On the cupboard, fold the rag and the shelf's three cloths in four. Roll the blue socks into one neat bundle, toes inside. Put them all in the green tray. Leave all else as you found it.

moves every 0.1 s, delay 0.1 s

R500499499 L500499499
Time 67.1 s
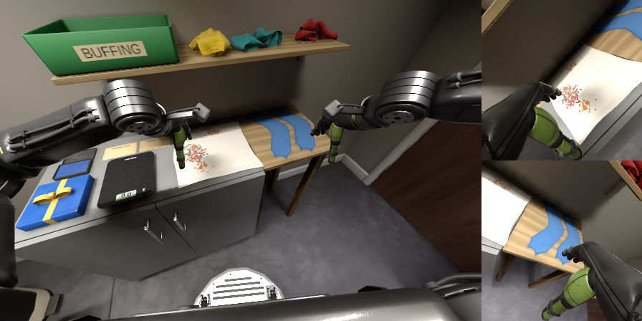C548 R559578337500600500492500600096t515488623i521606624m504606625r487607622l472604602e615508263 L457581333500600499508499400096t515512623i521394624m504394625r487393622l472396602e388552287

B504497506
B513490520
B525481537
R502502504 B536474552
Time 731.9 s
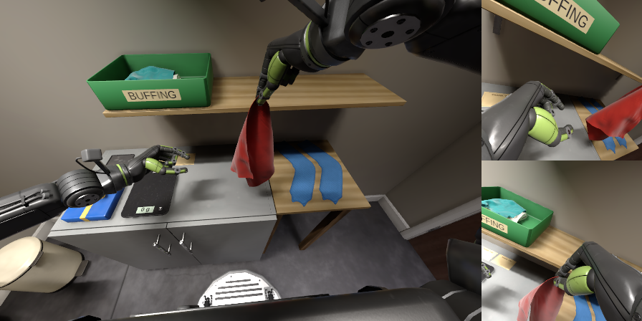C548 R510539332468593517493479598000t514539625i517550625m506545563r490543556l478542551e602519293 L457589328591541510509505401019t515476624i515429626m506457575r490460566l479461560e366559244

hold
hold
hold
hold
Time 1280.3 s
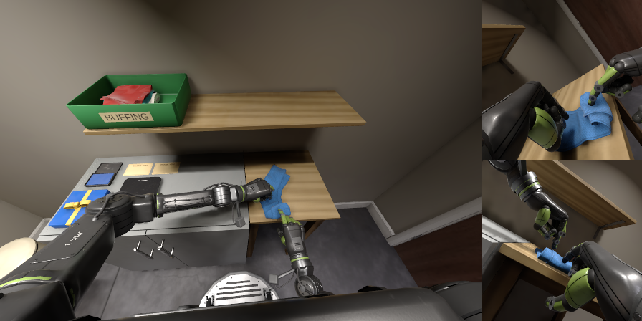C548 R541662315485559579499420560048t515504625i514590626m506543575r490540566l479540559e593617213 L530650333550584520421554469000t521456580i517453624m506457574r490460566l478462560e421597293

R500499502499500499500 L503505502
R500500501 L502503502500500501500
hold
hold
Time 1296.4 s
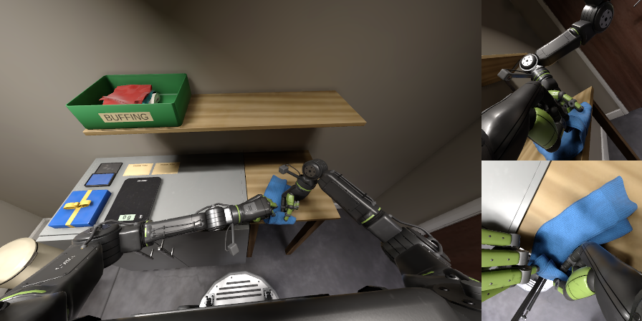C548 R544653315476556421484578561000t516537623i516556625m507545562r490543556l478542551e602607274 L531646314565574520430568478000t521457580i518456623m506457574r490460566l478462560e414609277

L507499498
R499500499 L503500499
L500502500
L499504500
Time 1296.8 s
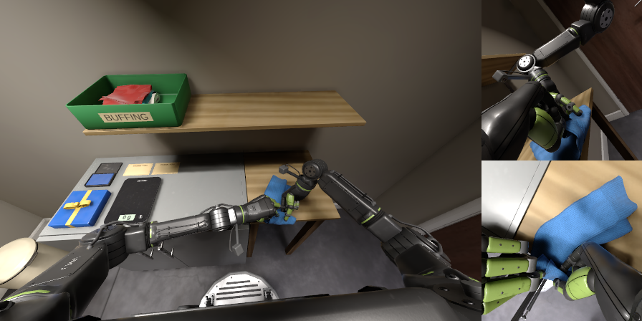C548 R544653315475556421484578561000t516537623i516556625m507545562r490543556l478542551e602607274 L534646314565573520430568477000t521457580i518456623m506457574r490460566l478462560e417611277

R500500499 L499506501
L499507502
R500500500 L499507502
L499507501
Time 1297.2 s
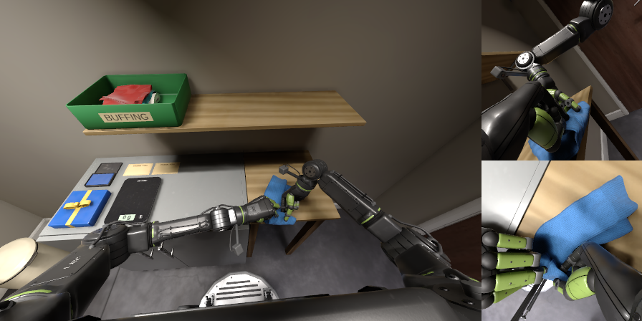C548 R544653315475556421484578560000t516537623i516556625m507545562r490543556l478542551e602607274 L534649315565573520430568478000t521457580i518456623m506457574r490460566l478462560e418611277

R499500499 L499505501
R499500499 L499504501i500499500
L499502500
hold
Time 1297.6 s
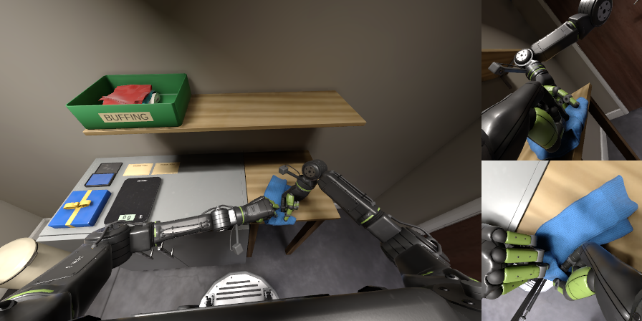C548 R544654315475556421484578560000t516537623i516556625m507545562r490543556l478542551e602607274 L534652316565573520430568478000t521457580i518456623m506457574r490460566l478462560e419611278

L499500499i499498501
hold
Li499496501
Li499495502
hold
L500497499i499495502
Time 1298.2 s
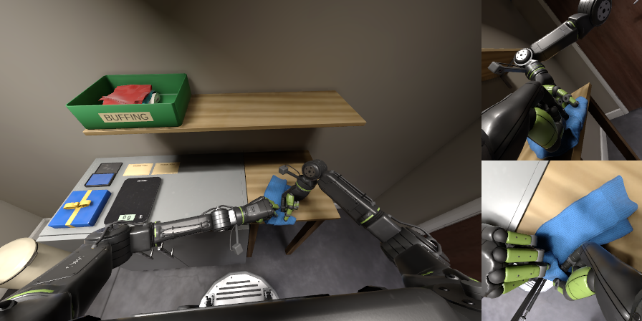C548 R544654315475556421484578560000t516537623i516556625m507545562r490543556l478542551e602607274 L534652316565573520430568477000t521456580i517454624m506457574r490460566l478462560e419611278

L501494499i499496501
L501492499501499500500
L501491498
L502494498i500502500
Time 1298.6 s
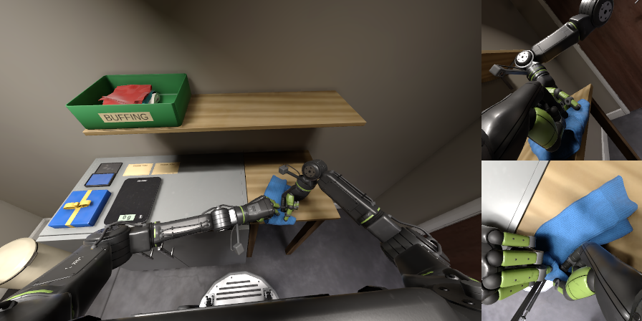C548 R544654315475556421484578560000t516537623i516556625m507545562r490543556l478542551e602607274 L535650315565573521430568477000t521456580i517449625m506457574r490460566l478462560e419611277

L503497500i501503499
L504499500
L504499500
L502500500i499498501
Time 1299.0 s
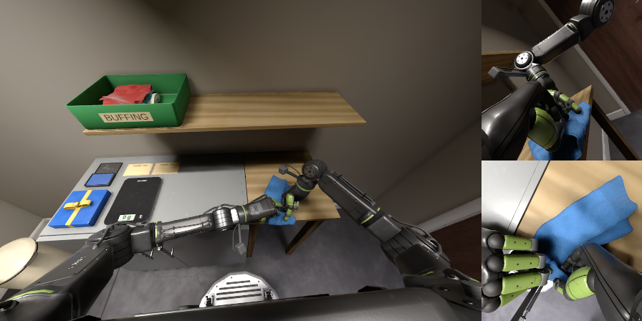C548 R544654315475556421484578561000t516537623i516556625m507545562r490543556l478542551e602607274 L536649316565573522430568477000t521456580i518454624m506457574r490460566l478462560e420612277

L500502500i499498501
L499504500
L499505499
L499504499
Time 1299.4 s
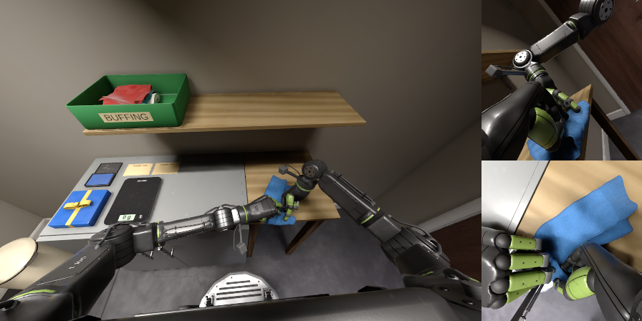C548 R544654315475556421484578561000t516537623i516556625m507545562r490543556l478542551e602607274 L537651316565573522431568477000t521456580i517453624m506457574r490460566l478462560e421612278

L499503499
L499502499i500498501
hold
hold
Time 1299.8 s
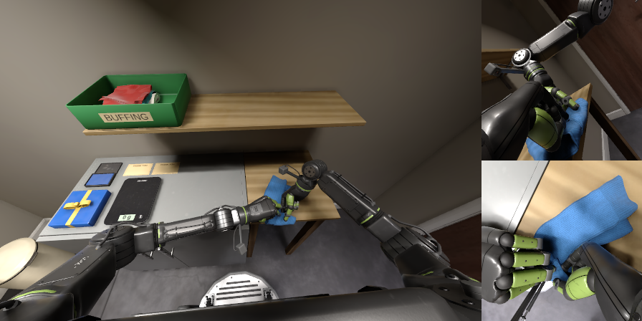C548 R544654315476556421484578560000t516537623i516557625m507545562r490543556l478542551e602607274 L536652316565573522431568477000t521456580i517452625m506457574r490460566l478462560e421612277

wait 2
L500501500
hold
L500501499i499501500
hold
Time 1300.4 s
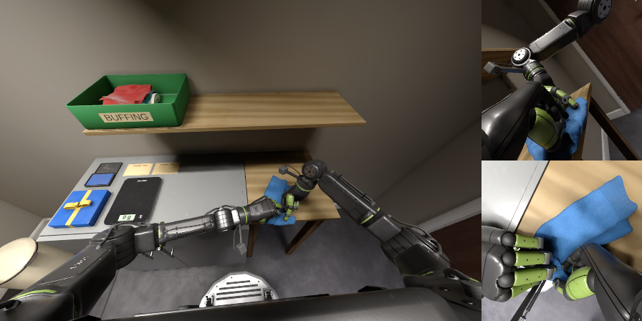C548 R544654315476556421484578560000t516537623i516557625m507545562r490543556l478542551e602607274 L537653316565573522431568477000t521456580i517451625m506457574r490460566l478462560e421612278

L499501499
L499501499
hold
L499501499
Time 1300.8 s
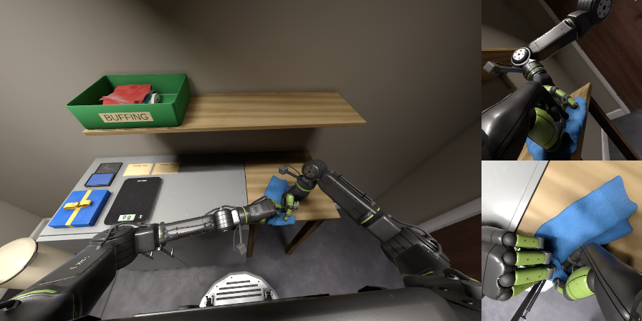C548 R544654315476556421484578560000t516537623i516557625m507545562r490543556l478542551e602607274 L537653316565573522431568477000t521456580i517453624m506457574r490460566l478462560e421613277

L500502499
hold
L499502499
hold
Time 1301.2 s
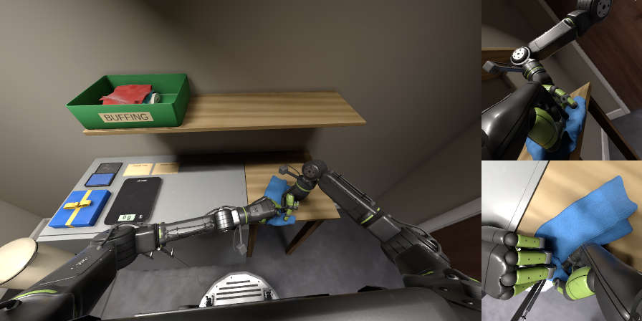C548 R544654315476556421484578560000t516538623i516558625m507545562r490543556l478542551e602607274 L537654316565573522431568477000t521456580i517453624m506457574r490460566l478462560e422613277

L499502499i499499500
hold
L500502498i499498501
Li499497501
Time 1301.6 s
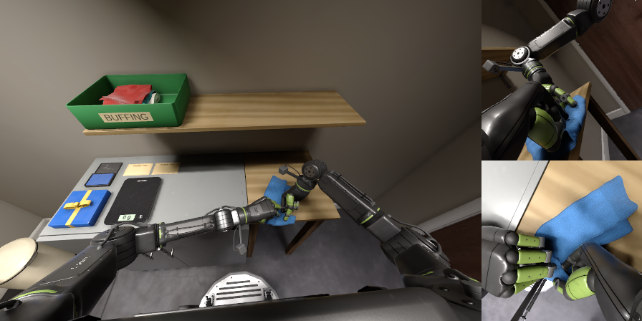C548 R544654315476556421484578560000t516538623i516558625m507545562r490543556l478542551e602607274 L536654316565573522431568477000t521456580i517453624m506457574r490460566l478462560e422613277

L500502499i499498500
R499499499 L499499499
Li500501500
L500499499
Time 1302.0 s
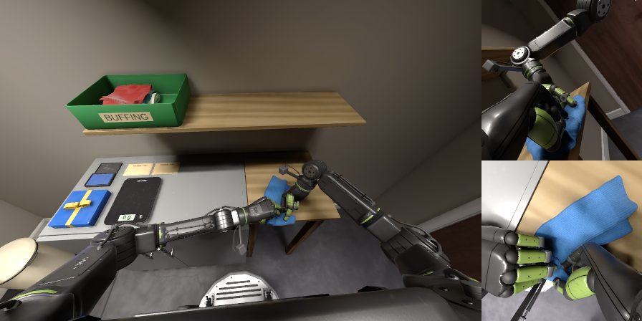C548 R544654315476556421484578560000t516538623i516558625m507545562r490543556l478542551e602607274 L536654316565573522431568477000t521456580i517450625m506457574r490460566l478462560e422613277

Li500502500
hold
Li500502499
Li500501500
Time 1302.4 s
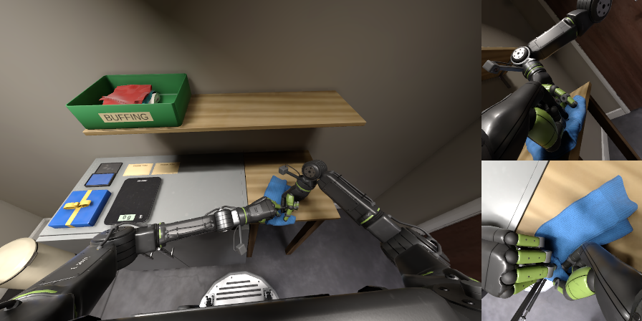C548 R544654315476556421484578560000t516538623i516558625m507545562r490543556l478542551e602607274 L536654316565573522431568477000t521456580i517452624m506457574r490460566l478462560e422613277

Li500499500
hold
hold
L499501499i500502499
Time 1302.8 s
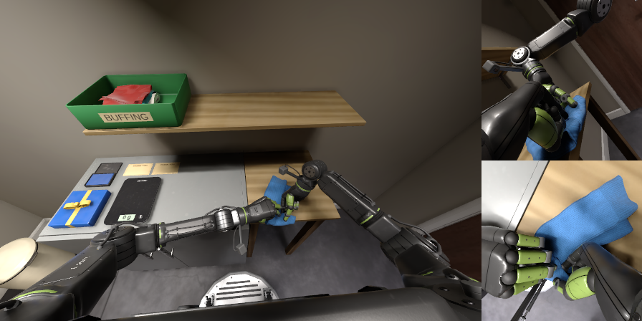C548 R544654315476556421484578560000t516538623i516558625m507545562r490543556l478542551e602607274 L536654316565573522431568477000t521456580i517452624m506457574r490460566l478462560e422613277

L499503499500501500500i500504499
L499504498
L499503499i500503499
R499498499 L499503499i500501499
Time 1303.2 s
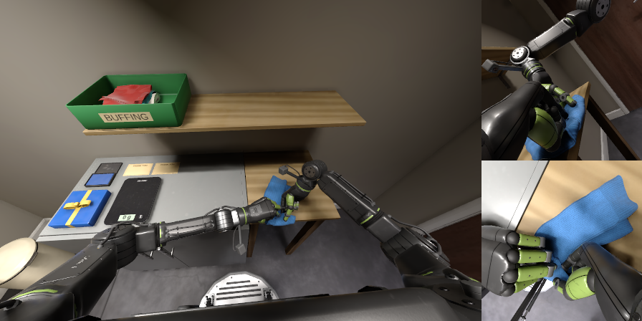C548 R544654315476556421484578560000t517538623i516558625m507545562r490543556l478542551e602607274 L536655316565573521431568478000t521456580i517452625m506457574r490460566l478462560e422612278

R499497499
R500496499t499505499i501492498m500500502r500499502l501499501 L499503499i500499500
R500495499t499498500i501498499m499499505r500499504l500499503 Li500501500
R500495499t499494501i500502500m499499509r500498508l501497506
